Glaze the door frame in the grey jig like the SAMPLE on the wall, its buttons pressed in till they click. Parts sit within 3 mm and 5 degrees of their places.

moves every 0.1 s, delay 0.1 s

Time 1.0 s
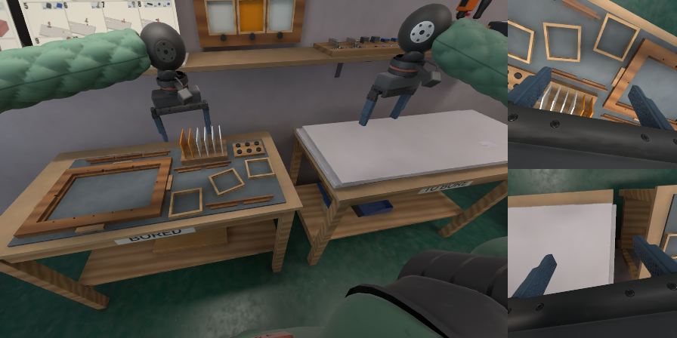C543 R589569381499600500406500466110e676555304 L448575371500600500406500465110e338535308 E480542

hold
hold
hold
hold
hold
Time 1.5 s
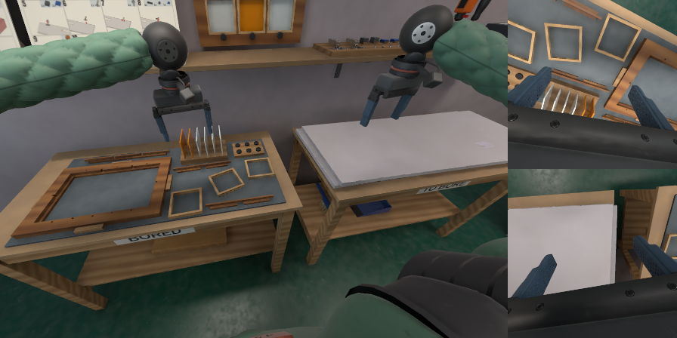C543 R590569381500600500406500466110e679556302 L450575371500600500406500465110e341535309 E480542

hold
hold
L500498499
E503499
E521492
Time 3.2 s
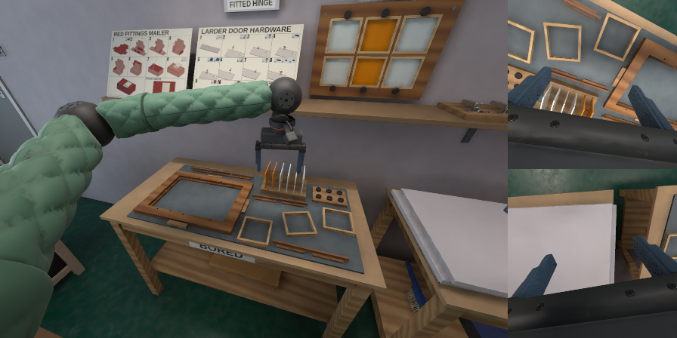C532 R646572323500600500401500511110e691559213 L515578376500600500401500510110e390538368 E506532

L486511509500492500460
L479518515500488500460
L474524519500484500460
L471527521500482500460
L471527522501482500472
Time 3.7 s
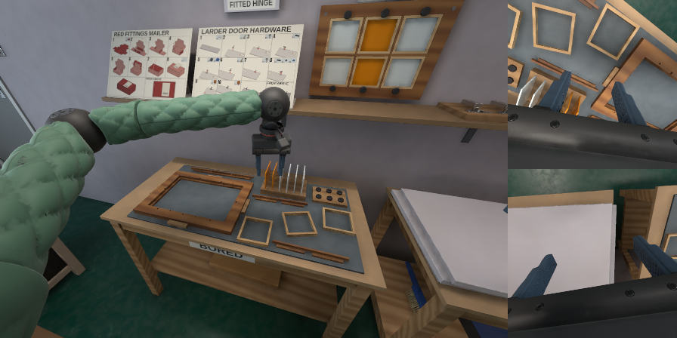C532 R646572323500600500401500511110e691559213 L508586382500600499400500493048e383543366 E506532

L470527522501482500500
L470527522500481500500e479515491
L470527523500481500500e481512491
L470527524501482500500
L471526525501482500500
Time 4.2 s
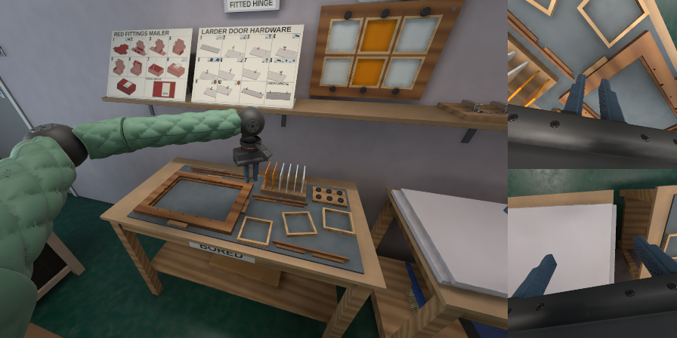C532 R646572323500600500401500511110e691559213 L492601395500600499408500460020e371550360 E506532

L472524526500482500500
L473523528500482500500
L473522532501482500500
L474520534501482500500e497509498
L475518538501482500500e502508501
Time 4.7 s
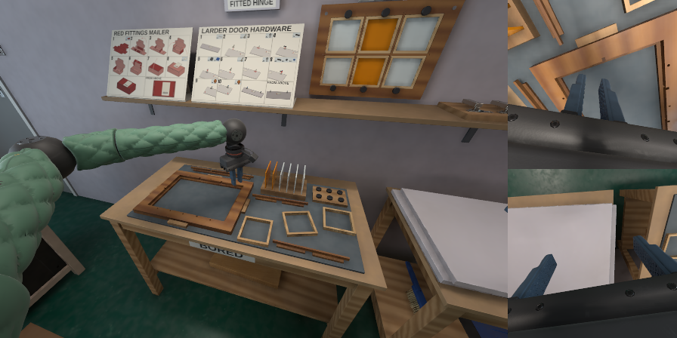C532 R646571323500600500401500511110e691559213 L478614410500600500427500432020e364557356 E506532

L477514542501482500500e505507503
L478513544500482500500e510508506
L480510546500483500500e515508509
L482507548501484500500e516506509
L482507549501485500500e521507512
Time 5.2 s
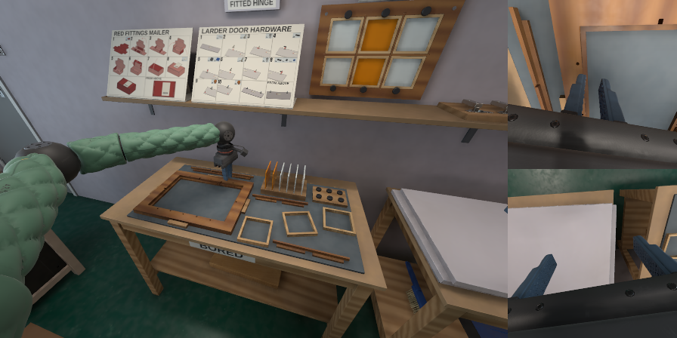C532 R646572323500600500401500511110e691559212 L466624433500600499453499412020e366560357 E506532

L481507547501486500500e523507513
L481507542501490500500e521507511
L481507534501494500500e518507509
Re501501505 L485507524e514506507
L490503515
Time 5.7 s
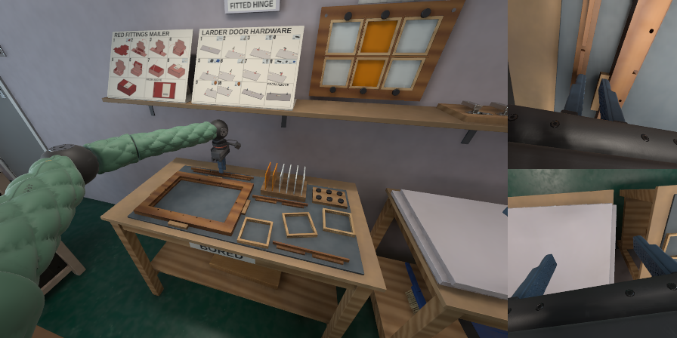C532 R646573323500600500401500511110e691559212 L456630456500600499473499404020e373564361 E506532

L494500507
hold
hold
L499499499
hold
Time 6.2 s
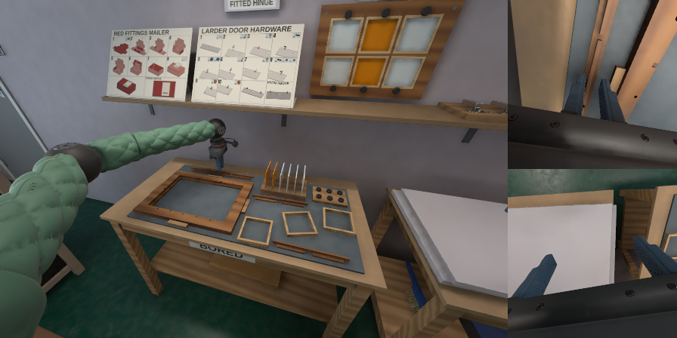C532 R646572323500600500401500511110e691559212 L453630460500600500474500404020e375563362 E506532

hold
L499498499
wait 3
L499506499
L499513500
L499515501
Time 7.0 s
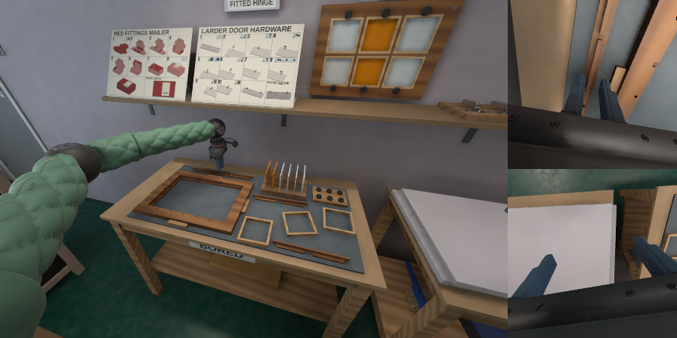C532 R646572323500600500401500511110e691559212 L453630460500600500474500404020e375563362 E506532

L499510501501500499500
L500504500
hold
hold
L499499499
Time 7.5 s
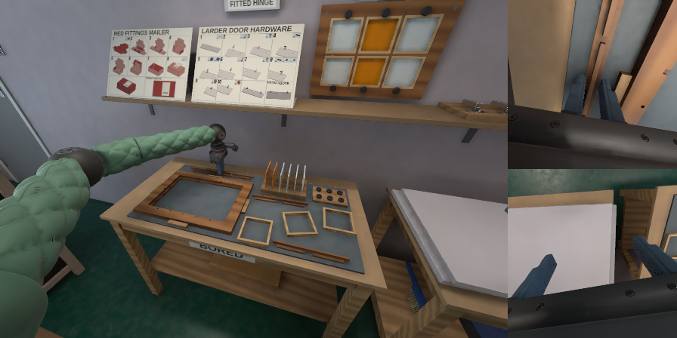C532 R646572323500600500401500511110e691559212 L454636461501600500474501404020e375566362 E506532

L499499499500500500480
hold
hold
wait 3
L499498500
L499493500
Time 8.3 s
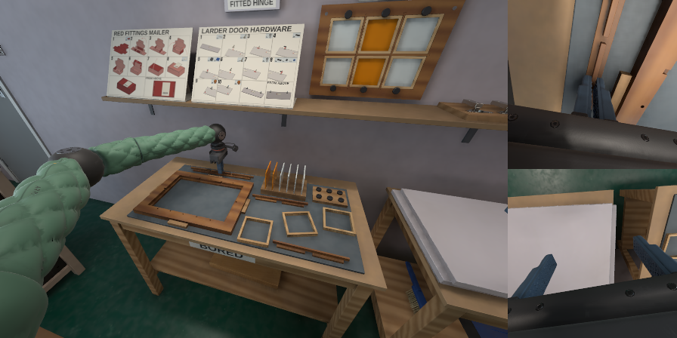C532 R646572323500600500401500511110e691559212 L453636461500600500474500404005e375566362 E506532

L499487499
L499481499
L498478497
L494482483498500500500e493491497
L488489468495500501500
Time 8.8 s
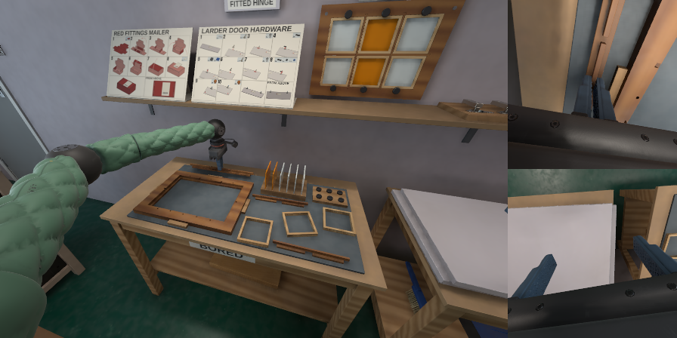C532 R646572322500600500401500511110e691559212 L453629461500600500474501404005e374564361 E506532

L483495457493500501500
L481498452492500501500
L481500449492500501500e475501484
L482500449492500502500e475500483
Re501499505 L482500449492500502500e477501483
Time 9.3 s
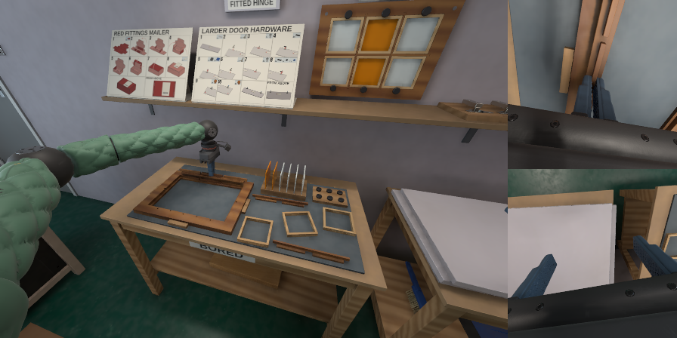C532 R646572323500600500401500511110e691559212 L445627439498599490474490404005e360562353 E506532

L482501450492501502500e478503483
L484500457493501501500e483501486
L486508463493500501500e485506487
L492511478e495508495
L496512491e500506500
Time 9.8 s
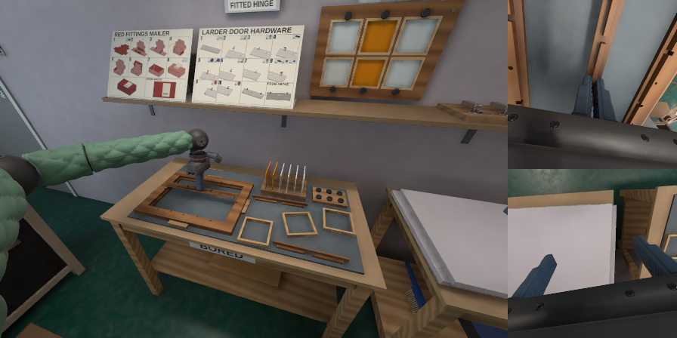C532 R646572323500600500401500511110e691559212 L437629415495597477473477406005e346563343 E506532

L499507498e504505503
Le504506503
hold
hold
L499499499
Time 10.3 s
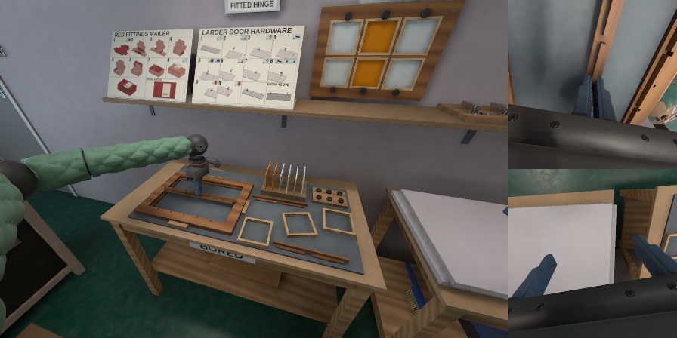C532 R646573323500600500401500511110e691559212 L436633414495597476474476407005e346564342 E506532

L499501499
L499503499
L498502500
L498501500
L498501501502499499500
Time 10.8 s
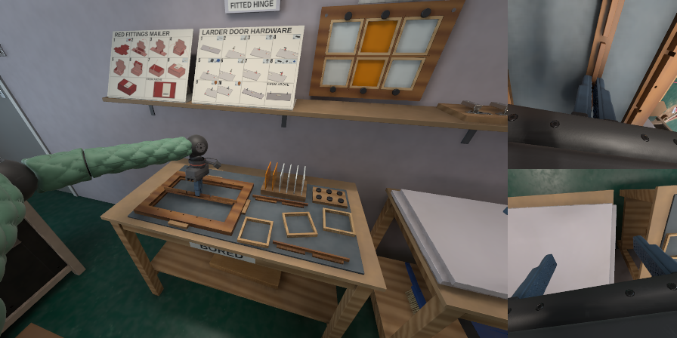C532 R646573323500600500401500511110e691559212 L436633414494597476474476407005e346565342 E506532

L499502502505499499500
L499503501508500498500
L499503500511500497500
L500504499513500496500
L500503498513500496500
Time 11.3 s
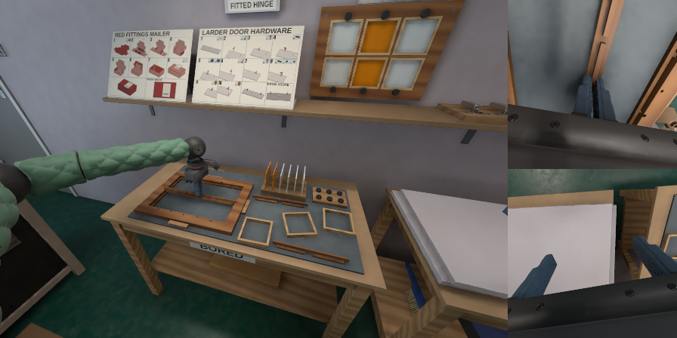C532 R646573323500600500401500511110e691559213 L436635414497599487474486405005e343565340 E506532

L500501498509500498500e494500494
L499502498504500499500
hold
L499500499
hold
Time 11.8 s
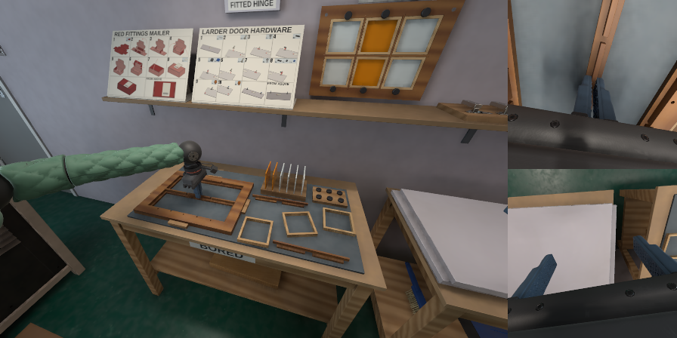C532 R647572323500600500401500511110e691559213 L436636414501600500473500404005e338565335 E506532

hold
L499499499
hold
hold
hold
L499499499500500500515
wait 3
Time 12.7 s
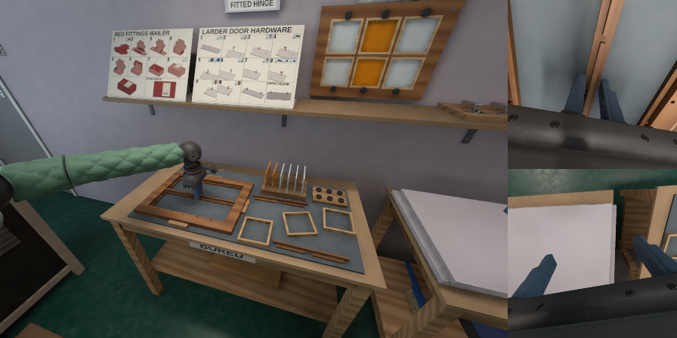C532 R646572323500600500401500511110e691559213 L436636414501600500473500404020e338565335 E506532

L500497500
L500490499
L502483499500500499500
L514478498500500497500
L529479498499500496500
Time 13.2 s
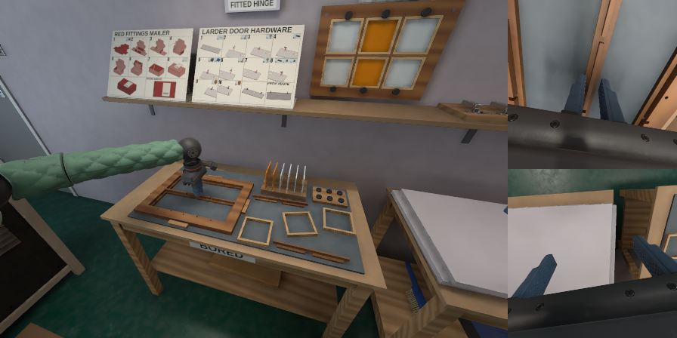C532 R647572323500600500401500511110e691559212 L437631414502600500473500404020e338564335 E506532

L544487498498499494500e521501521
L552495499498499492500e526505524
L556499498498499492500e529509525
L557498497498499491500e531510525
L557499497498500491500e533511525
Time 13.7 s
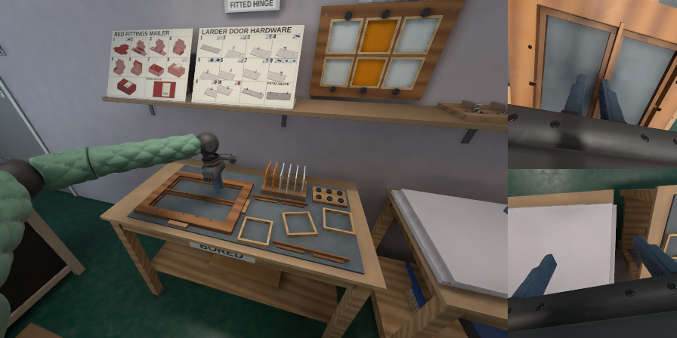C532 R646572323500600500401500511110e691559212 L463627413514599496475500403020e349565344 E506532

L556497498498500491500e534511524
L558498497498499491500e535512523
L556500498499499492500e536512522
L550502498499499494500
L541504498
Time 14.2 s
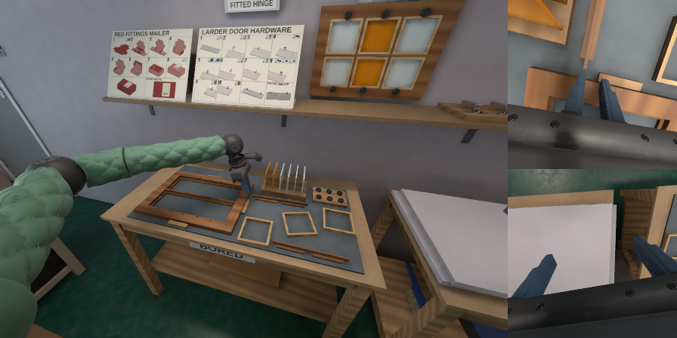C532 R646572323500600500401500511110e691559212 L493627412528596493476500403020e365570356 E506532

L531505498500500498500
L518504499
L509502499
hold
hold
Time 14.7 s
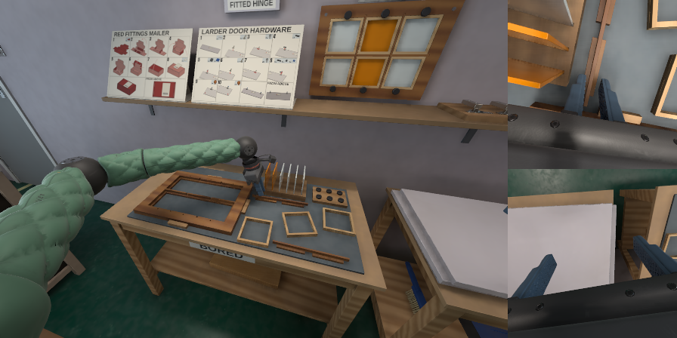C532 R646572323500600500401500511110e691559212 L506630412530595493476500403020e375573361 E506532

hold
L499505500
L499512500
L500513500
L500510500
hold
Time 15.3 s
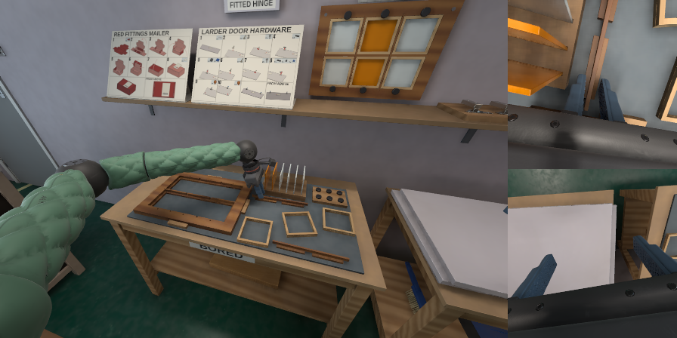C532 R646572323500600500401500511110e691559212 L506634412530595493476500403020e375575361 E506532

L499501499
hold
hold
L499498499500500500480
hold
hold
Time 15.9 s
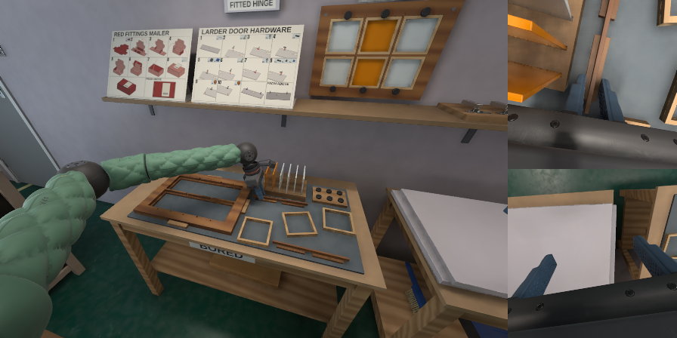C532 R646572323500600500401500511110e691559212 L506635412530595493476500403008e375576361 E506532

hold
L500496499
L500490499e502494502
L499484499
L499479499
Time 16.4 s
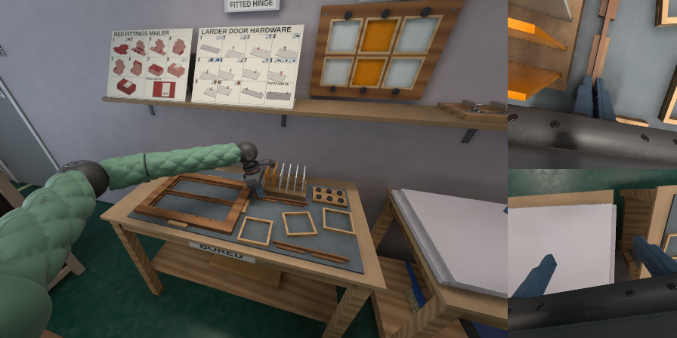C532 R646572323500600500401500511110e691559212 L506634412530595493476500403005e375575361 E506532

L496480500500503500500
L489485502499509501500
L483492504498514502500
L481496505498517502500
L480498505499518502500
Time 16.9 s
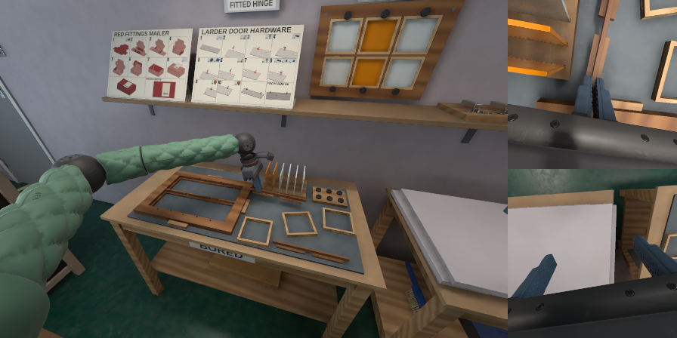C532 R646572323500600500401500511110e691559212 L502626413527595488465499407005e375571361 E506532

L479499504499518503500
L478499505499518503500
L478499505498519503500e505496503
L479498505498518503500e505495503
L479498505498518503500e507496504
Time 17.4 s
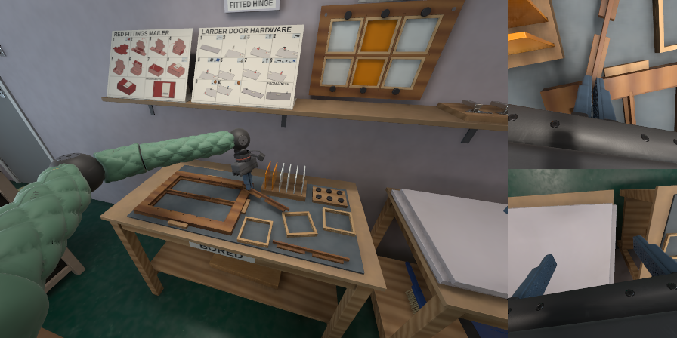C532 R646572323500600500401500511110e691559212 L491626416517596478435494424005e374570361 E506532

L479499505498518503500
L479499505499518503500
L479499505499518503500
L478498506498518503500
L479498506498518503500
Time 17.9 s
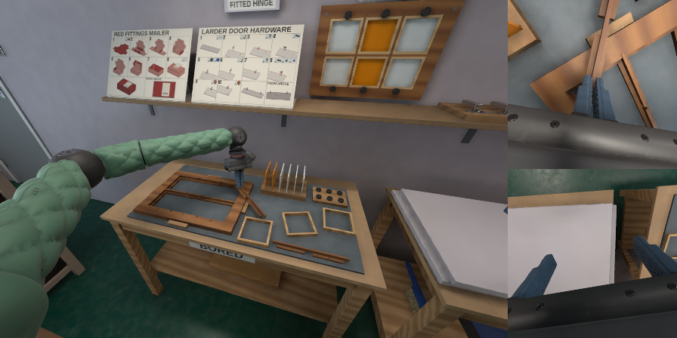C532 R646572323500600500401500511110e691559212 L480626419503596472414488450005e375567362 E506532

L479499506499518503500
L479499505499518502500
L479498506498518502500e505494503
L478499506498518503500
L479499506499518503500
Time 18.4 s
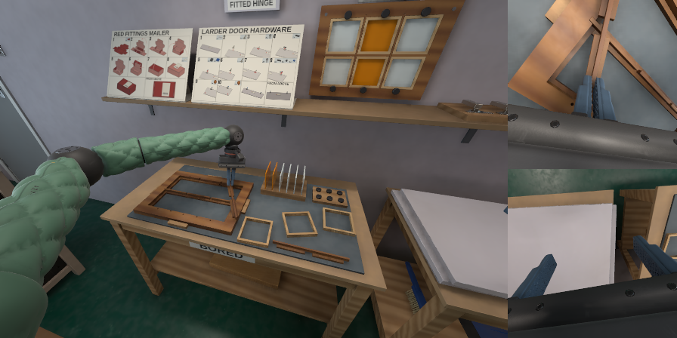C532 R646572323500600500401500511110e691559212 L469626422489595470403483482005e375565362 E506532

L478498507499518503500
L479498507499518503500e505492503
Re501495503 L480501506499517503500e505483503
Re501496504 L482503505499515502500e505484503
L486507504499511502500
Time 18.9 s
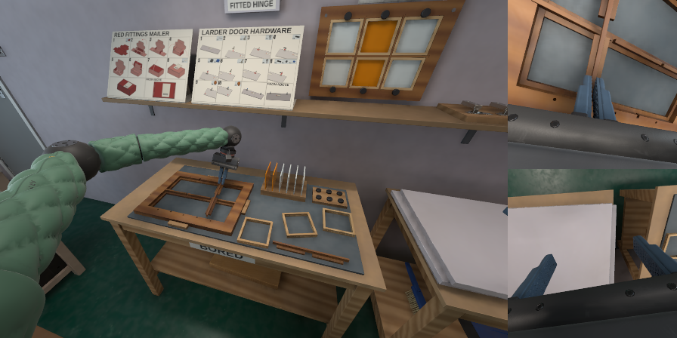C532 R646573323500600500401500511110e691559212 L458628426474593474404478515005e374560362 E506532

L492511502499506501500
L497510501500503500500
L498504500
hold
hold
